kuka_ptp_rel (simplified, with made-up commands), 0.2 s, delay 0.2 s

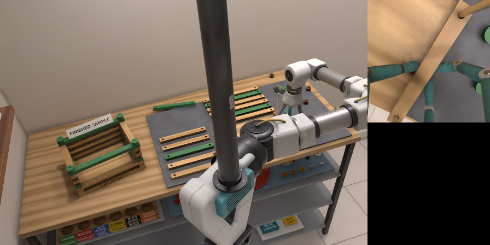R joints 87 129 -94 105 -88 77 -84, 167 -645 42, 3 -1 -100, -51 -86 -1, 28, tips 0 -24 199, 16 10 199, -15 9 199. Torso joints 310. Base. Camera -364 437 1144, 56 -50 -66, -73 -68 -11

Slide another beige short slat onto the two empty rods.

PTP_REL {A1 -0.02, A2 -0.09, A3 0.08, A4 -0.08, A5 0.03, A6 0.05, A7 0.01}
GRIP(30.3)
SET_thumb({thumb_x 0.0, thumb_y -1.5, thumb_z 0.0})
SET_index({index_x 1.6, index_y 2.0, index_z -0.3})
SET_middle({middle_x -1.6, middle_y 2.1, middle_z 0.1})
